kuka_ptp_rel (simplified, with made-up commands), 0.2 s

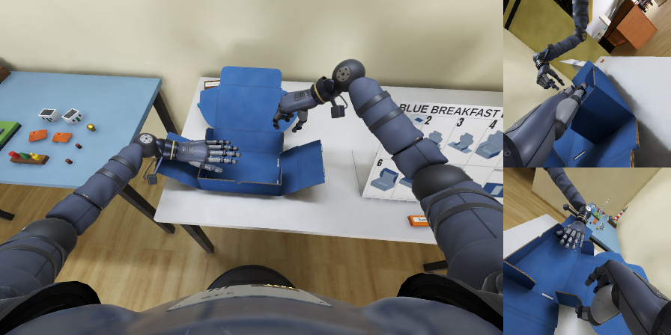R joints 48 30 -42 81 83 -76 -50, 574 -120 133, 1 9 -100, 18 98 9, 24, tips 15 20 124, 15 74 125, 6 43 74, -9 40 66, -21 39 59. L joints 29 34 -41 74 112 -64 -100, 509 114 18, 14 -48 -86, 11 87 -47, 29, tips 56 -104 74, 27 -143 97, 4 -153 102, -17 -145 97, -40 -123 85. Torso joints 719. Base. Head -1 58. Camera 117 -2 635, 53 -1 -85, -2 -100 0

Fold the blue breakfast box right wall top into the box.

R: PTP_REL {A1 -1.74, A2 0.89, A3 -0.04, A4 2.71, A5 -2.22, A6 2.93, A7 -0.79}
R: GRIP(18.5)
R: SET_thumb({thumb_x 0.8, thumb_y 4.8, thumb_z -0.6})
R: SET_index({index_x 1.5, index_y -4.4, index_z -0.3})
R: SET_middle({middle_x 0.0, middle_y -0.1, middle_z -1.2})
L: PTP_REL {A1 -0.05, A2 0.06, A3 0.01, A4 0.14, A5 -0.01, A6 0.05, A7 0.05}
L: GRIP(30.0)
